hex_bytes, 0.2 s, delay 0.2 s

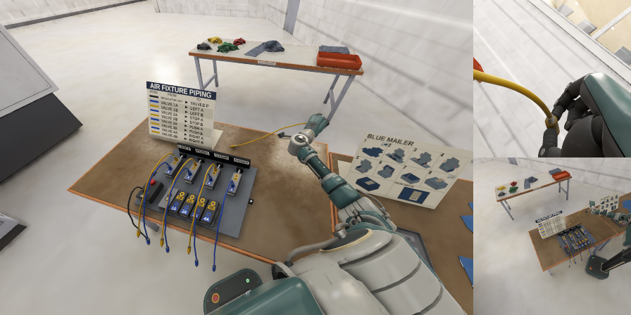R 399 493 604, 70 55 45, 24 -78 57, 2, tips 18 35 106, 19 59 108, 6 43 68, -10 40 61, -20 36 57. Base. Head -23 50. Camera 1562, 0 77 63, 100 0 0

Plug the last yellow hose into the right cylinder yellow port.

7FE8DA7597087FD95FFFF800800800800800800800800800800800800800800800800800800800800
